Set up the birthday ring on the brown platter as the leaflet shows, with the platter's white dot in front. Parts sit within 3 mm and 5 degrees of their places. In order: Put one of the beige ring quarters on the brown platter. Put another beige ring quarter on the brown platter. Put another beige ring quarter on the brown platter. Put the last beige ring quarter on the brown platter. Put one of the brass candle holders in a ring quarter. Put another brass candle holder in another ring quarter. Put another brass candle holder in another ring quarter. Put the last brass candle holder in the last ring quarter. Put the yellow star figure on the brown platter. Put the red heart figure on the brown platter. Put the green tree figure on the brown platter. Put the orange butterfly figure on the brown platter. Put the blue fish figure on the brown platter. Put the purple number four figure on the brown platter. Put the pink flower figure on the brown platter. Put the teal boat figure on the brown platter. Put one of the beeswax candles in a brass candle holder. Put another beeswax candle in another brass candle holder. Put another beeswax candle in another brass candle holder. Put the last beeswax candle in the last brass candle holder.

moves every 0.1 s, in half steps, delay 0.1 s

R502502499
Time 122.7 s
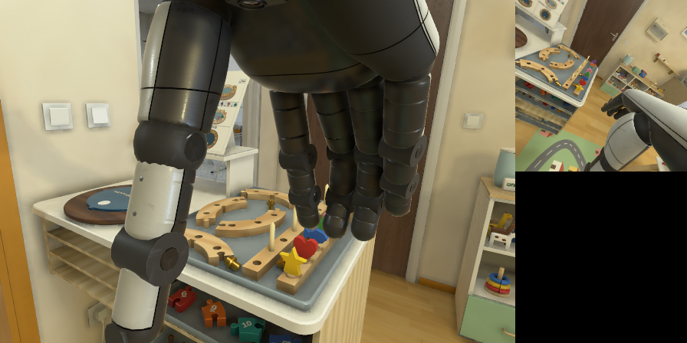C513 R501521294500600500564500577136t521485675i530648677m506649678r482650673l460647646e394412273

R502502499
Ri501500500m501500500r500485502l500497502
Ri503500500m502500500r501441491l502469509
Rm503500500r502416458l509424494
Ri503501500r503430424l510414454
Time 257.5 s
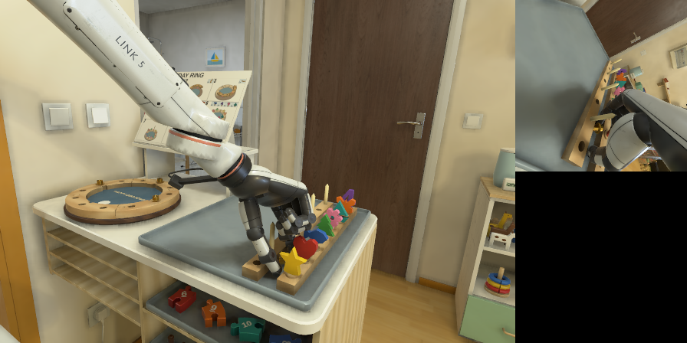C513 R516572380535590474560500580030t521531677i529604678m502561605r485557594l470556585e424447307

R494466502
R498446501
R500434500500496500500i499498500
R502432503498492501500
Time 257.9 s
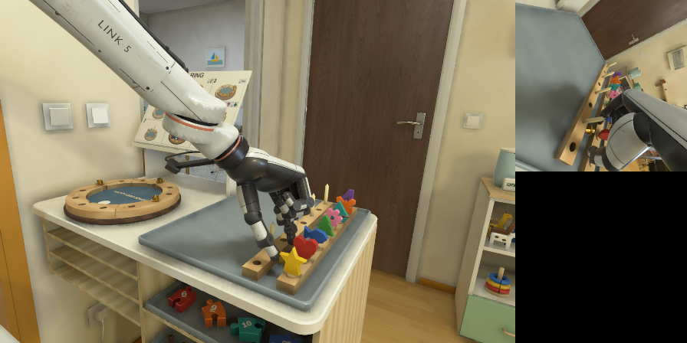C513 R515563380536590474559499580030t521531677i529604679m502561605r486557594l470556585e421447303

R505440504498488501500
R506454505500486500500r499500500
R504476502501490502500
R504490499
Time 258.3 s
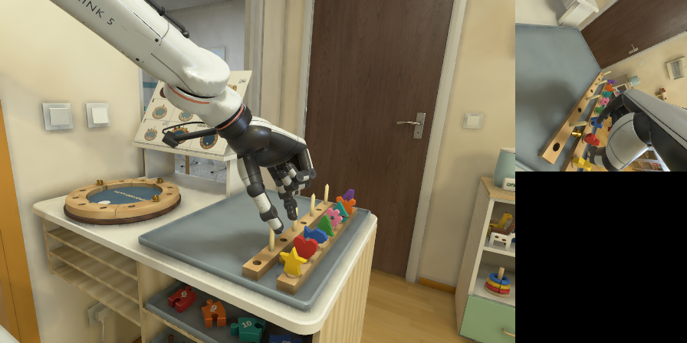C513 R515551382538590477552500586031t521531677i529605679m502561605r485557594l470556585e416447298

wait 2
R503500498
Ri502498500m499501501
Rt500497501i501501501m499501502
Rt500486503i502511502m499502518
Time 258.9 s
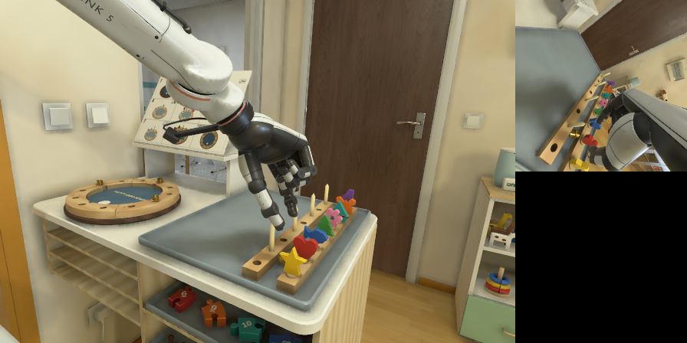C513 R516550382538590478551500586031t521531677i530605679m501561605r485557594l470556585e415447297

Rt500470502i503528502m500519548
Rt501465499i505532499m502563567
Rt500468496i505527496m501576552
Ri503517496m498559521
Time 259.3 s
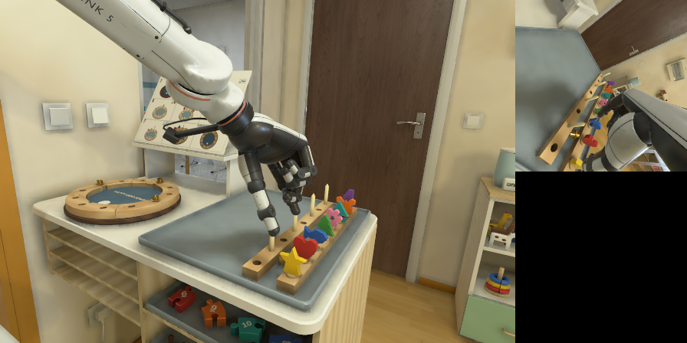C513 R516550382538590478551500586099t522498678i535636680m501599668r485557594l470556585e415447297

Ri500508498m502532503
Rm502516500
Ri498500500m503509500
Rm503503500
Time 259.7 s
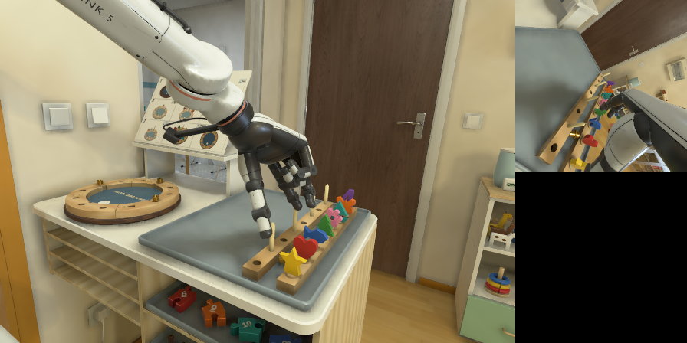C513 R516550382538590478551500586136t521484675i536649677m505648678r485557594l470556585e415447297

Ri497500500m502495500
Ri494500500m500467496
Ri490500499m499430471
Ri490500499m500427444
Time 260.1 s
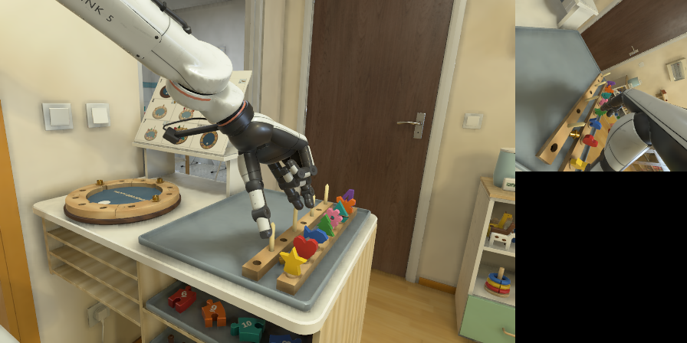C513 R516550382538590478551500586136t521484675i533649677m507638677r485557594l470556585e415447297

Ri493500499m503454439
Rm502482463
Rm501495487
Rm500498493
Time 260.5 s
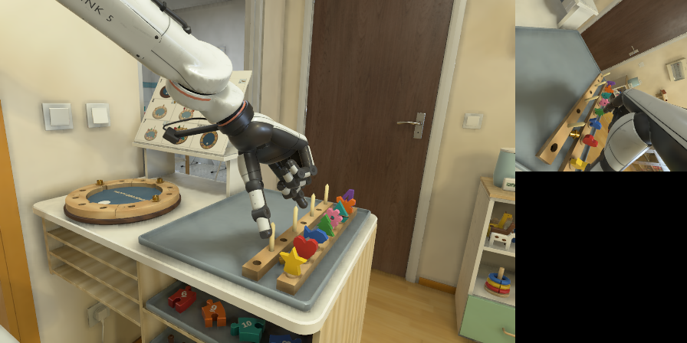C513 R516550382538590478551500586101t521484675i522648676m508564613r485557594l470556585e415447297

Rm500500494
hold
hold
hold
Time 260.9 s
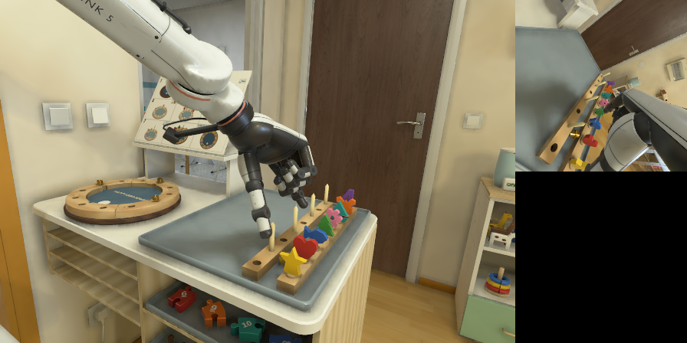C513 R516550382538590478551500586100t521484675i521648676m508562606r485557594l470556585e415447297

hold
hold
hold
hold
hold
hold
Ri499500500
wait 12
Rt500504501i500498501
Rt500511501i500487502
R503500498500498503500t500515501i500482502
Rt500513500
R506500498501496504500t500512500i500490500
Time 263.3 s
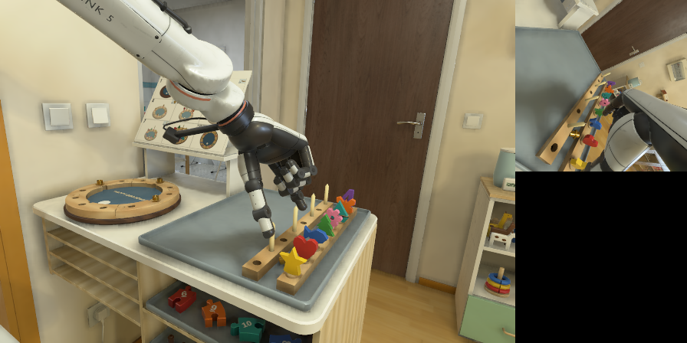C513 R516550382537590478551500586082t521495677i521635678m508562606r485557594l470556585e415447297

R506502498501496504500t500513500i500489500
R506502498502496506500t500514500i500489500
R506500498502496506500t500512500i500489500
R506498498500496507500t500511500i500489500
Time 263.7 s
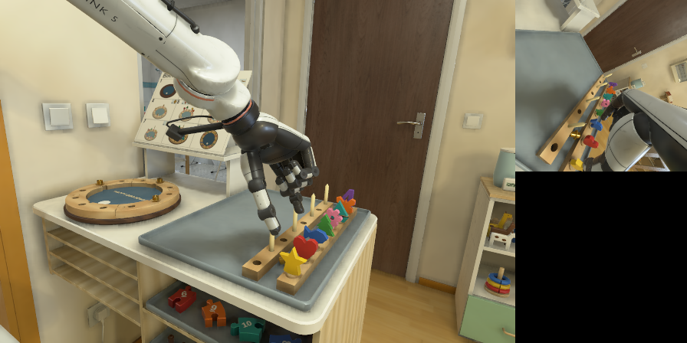C513 R516551383535591479548501588059t521511677i521621678m508562606r485557594l470556585e416447298

R506500498501494509500t500510500i500488500
R507502500501494509500t500510500i500488500
R509502499501494509500t500509500i500488500m501500500
R506502498501496509500t500509500i500487500
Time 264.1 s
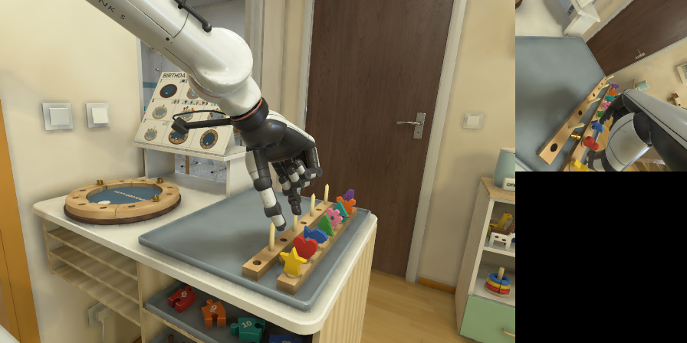C513 R517550383530593481545504589039t521525677i522607678m508562605r485557594l470556585e418447300

R506500498503496508500t500509500i499493500
R506500498503496508500t500510500i499494500
R506502498500496507500t500501500i500495499
R507502500500494507500t500504499i501490498m500500497r500501497l500500497
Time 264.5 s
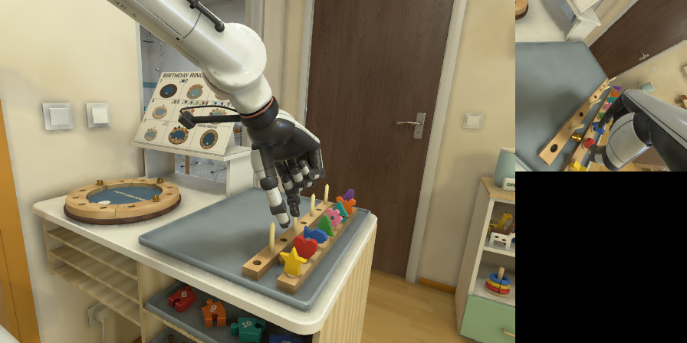C513 R517550384525595483541505591022t521536677i521596679m509562605r485557594l470556585e419447301

R507502500502496506500t500502500i500498500m499500500r501500500l501500500
R506502498502496506500t500503500i500499500
R504502499501496504500t500506499i500496499m500500498r500500498l501500499
R503502498501498504500t500499500i500501500m500500501r499500501l500500501
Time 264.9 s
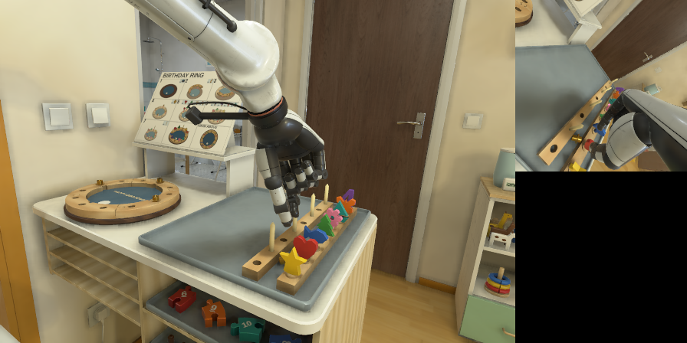C513 R518550384522596485538506592016t521539676i522591678m509562605r486557593l470556584e422447303

R503504498t500500501l500500501
R502506496t500499501i500504501r500500502
R502510496
R502512496
